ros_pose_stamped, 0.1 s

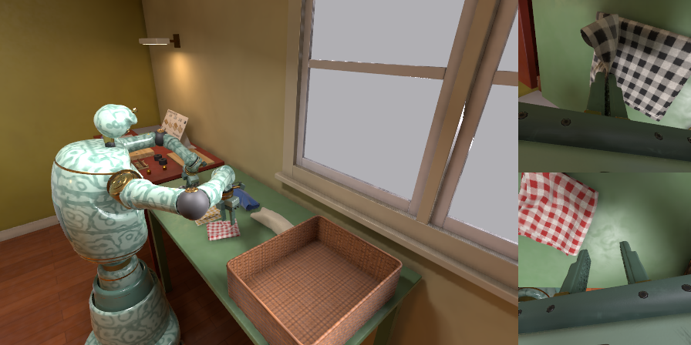R 416 -342 128, 4 -1 -100, 26 -96 2, 41. L 452 140 88, 2 52 -85, -3 -85 -52, 3. Base. Camera -77 -1208 819, 55 72 -43, 79 -61 0
right_pose: {position: {x: 0.4165, y: -0.3420, z: 0.1279}, orientation: {x: 0.991, y: 0.133, z: 0.021, w: 0.007}}
right_gripper: {position: 0.0411}
left_pose: {position: {x: 0.4515, y: 0.1401, z: 0.0884}, orientation: {x: -0.962, y: 0.016, z: -0.006, w: 0.271}}
left_gripper: {position: 0.0031}
base: {forward: 0.0000, left: 0.0000, turn_left: 0.000}

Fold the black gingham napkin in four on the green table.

right_pose: {position: {x: 0.4163, y: -0.3417, z: 0.1276}, orientation: {x: 0.991, y: 0.133, z: 0.021, w: 0.007}}
left_pose: {position: {x: 0.4507, y: 0.1162, z: 0.0701}, orientation: {x: -0.951, y: 0.015, z: -0.007, w: 0.309}}
left_gripper: {position: 0.0000}
